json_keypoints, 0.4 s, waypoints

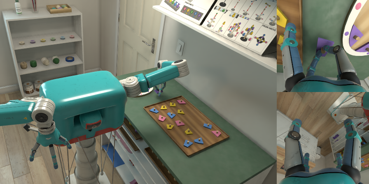R 341 -245 322, 0 0 -100, 0 100 0, 126, tips 0 -73 123, 72 0 123, 0 72 123, -72 0 123. L -171 645 74, -1 1 -100, -51 -86 0, 7, tips 0 10 123, 83 0 118, 0 -11 123, -84 0 118. Base. Camera 1044 -318 1094, -69 44 -57, 49 87 9
{"right": {"points": [341.6, -245.2, 442.4, 341.6, -317.9, 322.2, 341.3, -171.8, 322.7], "thumb": [0.0, -72.6, 123.2], "index": [72.4, 0.0, 123.3], "middle": [0.0, 72.4, 123.3], "ring": [-72.4, 0.0, 123.3]}, "left": {"points": [-169.2, 644.0, 194.1, -177.9, 633.0, 74.1, -163.9, 656.5, 74.1], "thumb": [0.0, 9.9, 123.1], "index": [83.4, 0.0, 117.9], "middle": [0.0, -10.8, 123.0], "ring": [-84.0, 0.0, 117.9]}, "base": [0.0, 0.0, 0.000]}

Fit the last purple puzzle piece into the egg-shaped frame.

{"right": {"points": [341.2, -245.2, 442.6, 341.2, -317.8, 322.4, 340.8, -171.7, 322.8], "index": [72.3, 0.0, 123.3], "middle": [0.0, 72.3, 123.3], "ring": [-72.3, 0.0, 123.3]}, "left": {"points": [-250.9, 623.0, 207.4, -258.6, 616.1, 87.4, -245.2, 630.9, 87.3], "thumb": [0.0, 4.2, 120.3], "index": [79.4, 0.0, 119.9], "middle": [0.0, -3.1, 119.4], "ring": [-82.0, 0.0, 118.9]}, "base": [0.0, 0.1, -0.001]}
